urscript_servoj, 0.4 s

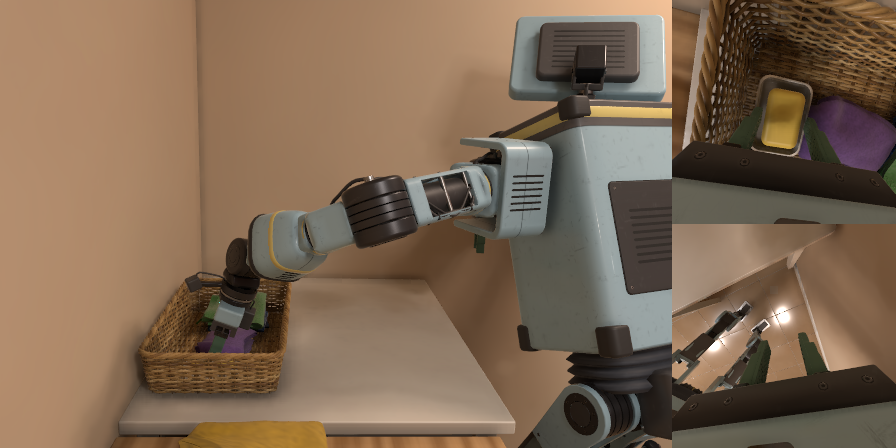R joints 122 14 -106 106 -83 75 29, 407 -11 949, 0 -1 -100, 87 -49 0, 40. L joints 111 118 -114 95 -110 53 57, 185 761 848, 12 32 -94, 94 -34 0, 59. Torso joints 448. Base. Camera -802 929 1337, 90 -38 -22, -38 -92 3
servoj([2.1337, 0.2495, -1.8488, 1.8541, -1.4567, 1.3079, 0.5022]) # right
rq_move(162) # right
servoj([1.9373, 2.0655, -1.9938, 1.6557, -1.9206, 0.9211, 0.9898]) # left
rq_move(119) # left
set_torso([0.448])
set_base([0.000, 0.000, 0.0000])

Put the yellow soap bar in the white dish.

servoj([2.1335, 0.2488, -1.8487, 1.8526, -1.4563, 1.3082, 0.5012]) # right
servoj([1.9059, 2.1382, -1.7134, 1.7573, -1.8594, 1.1682, 0.9278]) # left
set_base([0.000, 0.000, 0.0001])
